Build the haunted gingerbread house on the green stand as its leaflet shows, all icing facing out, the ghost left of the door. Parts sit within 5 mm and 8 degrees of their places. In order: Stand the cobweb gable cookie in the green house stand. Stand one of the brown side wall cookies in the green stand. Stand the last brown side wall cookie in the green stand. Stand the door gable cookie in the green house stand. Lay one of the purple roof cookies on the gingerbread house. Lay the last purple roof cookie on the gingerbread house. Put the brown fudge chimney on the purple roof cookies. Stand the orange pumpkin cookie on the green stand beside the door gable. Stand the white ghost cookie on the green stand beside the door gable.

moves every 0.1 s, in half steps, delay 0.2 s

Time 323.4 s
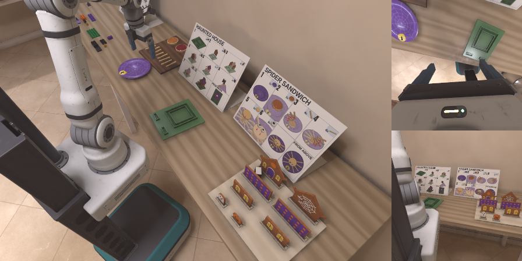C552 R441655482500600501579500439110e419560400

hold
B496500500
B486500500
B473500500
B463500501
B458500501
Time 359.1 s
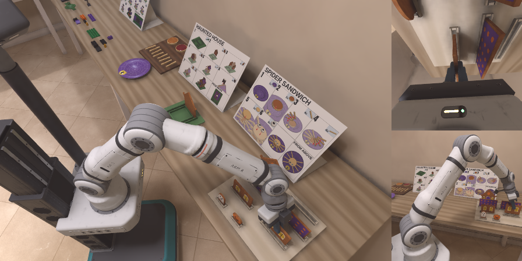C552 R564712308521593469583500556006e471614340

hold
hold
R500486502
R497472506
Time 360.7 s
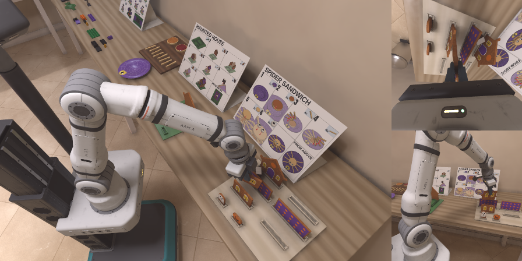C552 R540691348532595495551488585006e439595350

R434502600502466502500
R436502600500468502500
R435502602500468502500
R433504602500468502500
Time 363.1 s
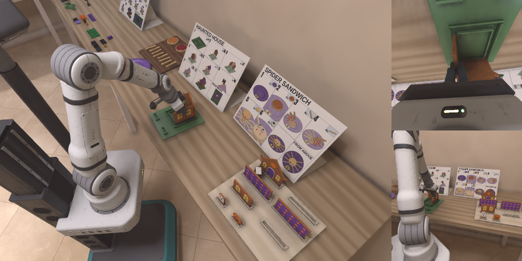C552 R483713444534592518454499589006e425595378

R500502498
R502504498
R502508498
R502510500
R500510500
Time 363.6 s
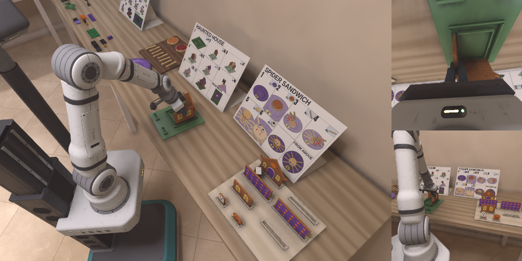C552 R483714444534592518454499589006e425595378

R500510500498498500500
R500510500
R502510500
R502510500
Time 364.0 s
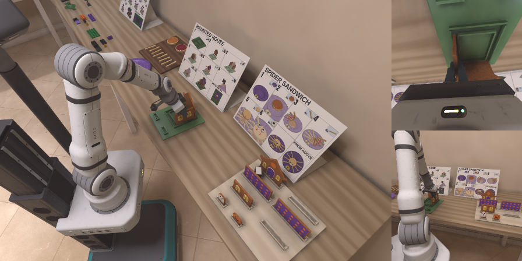C552 R483716444534593517453500588006e426596380

R500510500
R500508500
R500504500
R500502500
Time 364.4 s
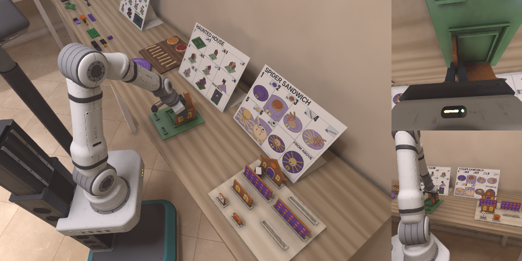C552 R483718444534593517453500588006e428597381

hold
hold
R500502500500500500514
R500502500500500500511
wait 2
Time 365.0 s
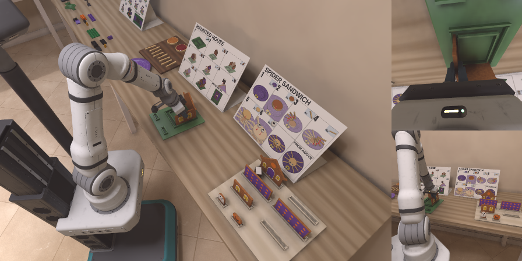C552 R483718444533593517453500588006e428597381

hold
hold
R498494498
R494484497
R491470494
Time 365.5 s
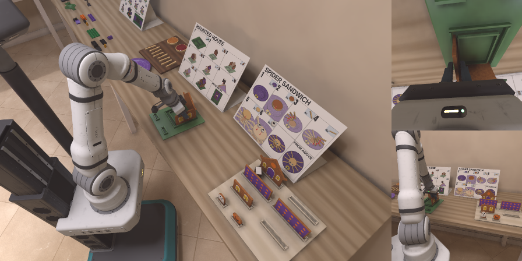C552 R483719444533593517453500588017e428597382

R485458491
R487450479502502500500
R498446463502506502500
R516454444501512506500
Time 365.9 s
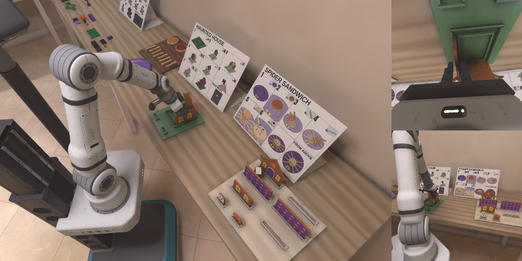C552 R481712443534593517453500588017e424595377

R536472425502522511500
R547488417504530513500
R551494418506536513500
R551496420506536511500
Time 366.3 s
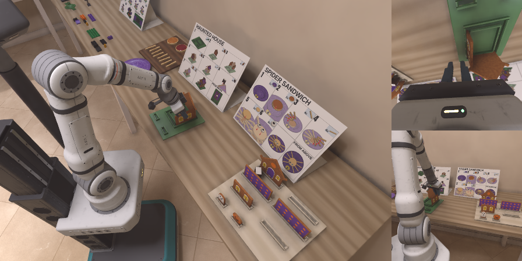C552 R486704430531594516464496593017e420592366

R553496418506536509500
R553498418507538507500
R555498418508538503500
R555496418506538501500
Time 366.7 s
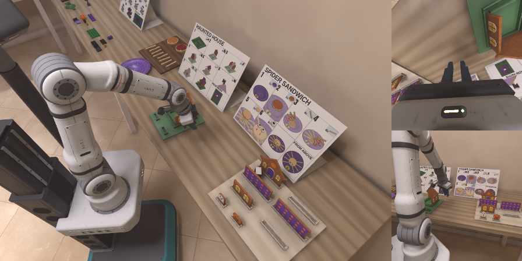C552 R496703413526595514490489599017e421591362

R555496416504538501500
R555498416504538501500
R556498414502538500500
R556496414500538500500
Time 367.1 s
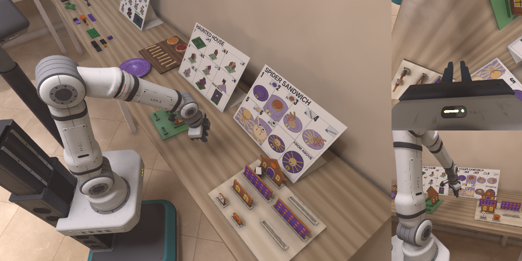C552 R508702395528595511517484597017e423591359

R555496416500538500500
R555498418496540501500
R553498418491538503500
R551498420487538502500
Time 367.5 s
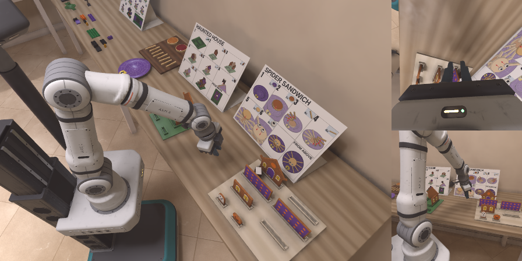C552 R519702378529595505543482589017e428592357

R548496421486536502500
R546496423486536502500
R545498427483534503500
R543502428483532503500
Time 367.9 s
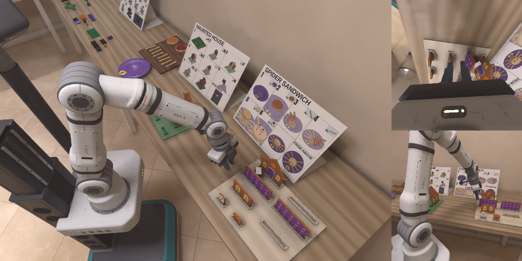C552 R529701361527596490565490575017e436594356

R542506432486528502500
R537512441488520500500
R529518452492512501500
R520520469494506499500
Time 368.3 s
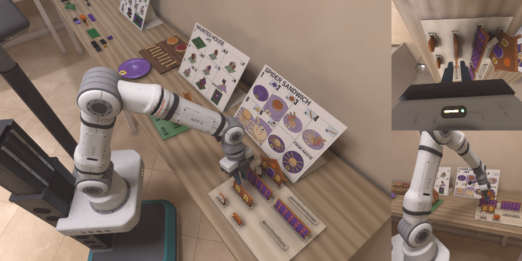C552 R538702346521595475580498560017e446598355

R511518482
R506512491
R503506496500500500500
hold
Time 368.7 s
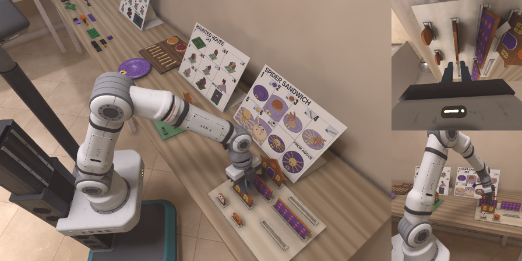C552 R542706340520594471583500556017e452601353

hold
R502502500
R504508499
R507518495
R508526491
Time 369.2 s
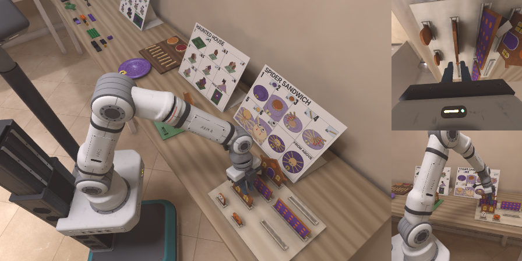C552 R542707340520594471583500556017e453601353

R508532489
R508534489
R506530491
R505524493
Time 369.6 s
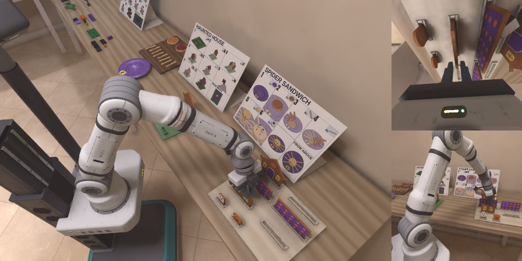C552 R544712338519594471583500556017e457603353

R503516494
R503512496
hold
hold
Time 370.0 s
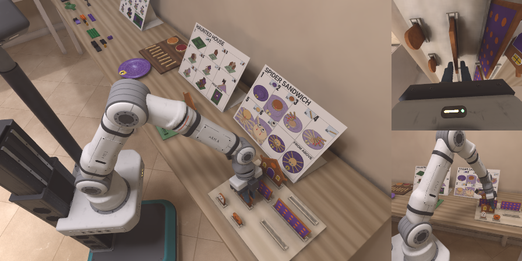C552 R545717337519594471583500556017e460605352

R500498500500500500483
hold
hold
hold
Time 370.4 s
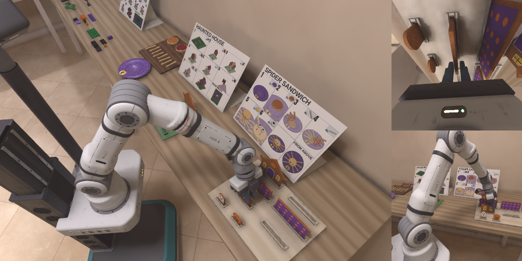C552 R545718337519594471583500556007e461605352

hold
R500496500
R500490500
R500480500
R500474500
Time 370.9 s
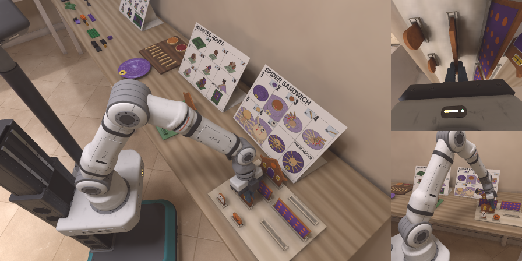C552 R545717337519594471583500556006e461605352

R500468500
R498468500
R498474500
R500484500
